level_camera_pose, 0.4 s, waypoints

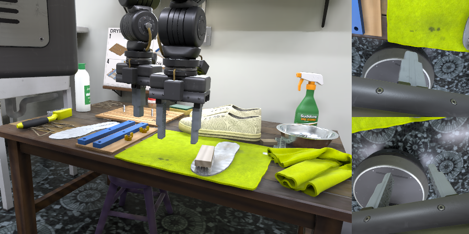R 11 169 542, 0 100 0, 94 0 -34, 60. L -89 160 697, 0 100 1, 86 0 -51, 0. Base. Camera 291, 1 24 97, 100 -4 0
R503542385500600500594500466060 L478540424500600501586500449000 B500500500

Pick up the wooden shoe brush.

R503542386500600500594500466060 L478540425500600500586500449001 B601503532
